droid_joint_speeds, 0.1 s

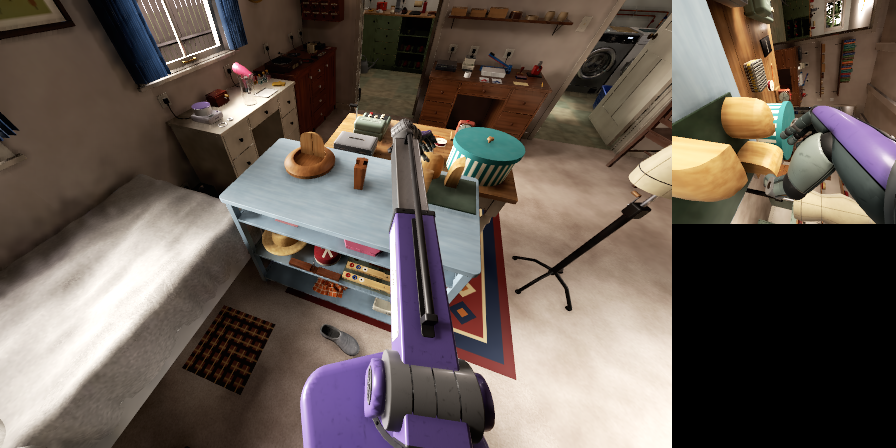R joints 18 95 287 -48 -59 8, 831 -409 193, -25 -63 -73, 89 -45 9, 57, tips 15 12 122, 21 84 123, 4 83 123, -13 83 120, -28 85 106. Torso joints 626. Base. Head -12 49. Camera 34 155 754, 65 -13 -75, -20 -98 0

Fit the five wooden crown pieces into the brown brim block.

[0.11, 0.08, -0.015, 0.54, 0.01, -0.11, 0.38, 0.000, -0.011, 0.000, 0.000, 0.012, 0.000, 0.000, 0.016, 0.000, -0.001, 0.021, 0.000, 0.000, 0.000, 0.000, 0.001, 0.000, 0.000, 0.00, 0.00, 0.00]
